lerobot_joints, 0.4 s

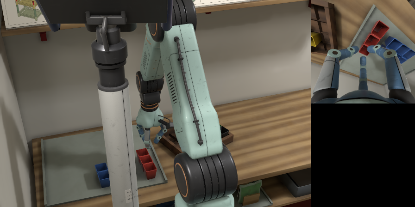R joints 6 27 118 1 28 -92, 426 -46 115, 2 -1 -100, 8 100 0, 25, tips 0 -21 146, 18 10 147, -18 10 146. Torso joints 306. Base. Camera -593 375 996, 77 -33 -55, -40 -92 -1
{"j1.pos": 5.9, "j2.pos": 27.1, "j3.pos": 118.0, "j4.pos": 0.7, "j5.pos": 28.0, "j6.pos": -91.7, "grip.pos": 18, "thumb_x.pos": 0.0, "thumb_y.pos": -20.9, "thumb_z.pos": 146.2, "index_x.pos": 17.9, "index_y.pos": 10.2, "index_z.pos": 146.6, "middle_x.pos": -17.9, "middle_y.pos": 10.4, "middle_z.pos": 146.3, "t1.pos": 306.1, "forward.pos": 0.0, "left.pos": 0.0, "turn_left.pos": 0.0}

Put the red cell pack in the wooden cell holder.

{"j1.pos": 5.4, "j2.pos": 28.8, "j3.pos": 117.8, "j4.pos": 1.0, "j5.pos": 27.0, "j6.pos": -91.5, "grip.pos": 18, "thumb_x.pos": 0.0, "thumb_y.pos": -20.9, "thumb_z.pos": 146.2, "index_x.pos": 18.2, "index_y.pos": 10.2, "index_z.pos": 146.8, "middle_x.pos": -17.4, "middle_y.pos": 10.5, "middle_z.pos": 146.3, "t1.pos": 306.2, "forward.pos": -0.2, "left.pos": 0.0, "turn_left.pos": 0.0}
